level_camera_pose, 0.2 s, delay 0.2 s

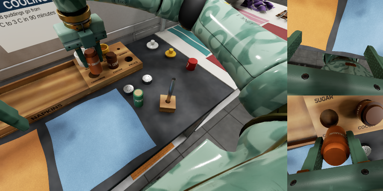R -163 273 335, -4 100 6, 82 0 58, 39. L -255 204 55, 0 100 0, 82 0 57, 110. Base. Head -34 54. Camera 385, 0 81 58, 100 0 0
R459568334496600506582500558039 L436551264500600500582500557110 B500500500 E500500

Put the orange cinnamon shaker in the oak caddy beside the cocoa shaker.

R454575338495600507582500558033
